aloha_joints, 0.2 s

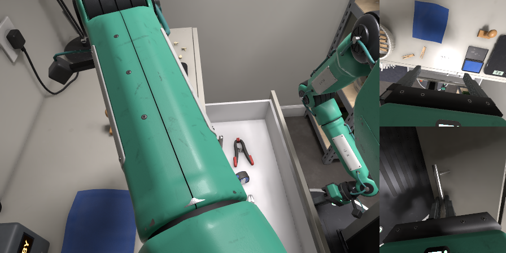R joints -2 32 -112 89 -55 -85 39, 51 -170 71, 70 1 -71, 71 -1 70, 12. L joints 111 8 -90 78 -70 97 -108, 575 -59 757, 0 0 -100, 0 -100 0, 110. Torso joints 516. Camera 496 239 1117, 2 -63 -78, -100 4 -6
[1.943, 0.135, -1.564, 1.368, -1.220, 1.699, -1.885, 1.00, -0.038, 0.558, -1.953, 1.547, -0.957, -1.491, 0.687, 0.11, 0.516]

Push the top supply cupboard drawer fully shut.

[1.942, 0.134, -1.564, 1.367, -1.220, 1.699, -1.886, 1.00, -0.027, 0.564, -1.946, 1.557, -0.949, -1.479, 0.683, 0.00, 0.516]
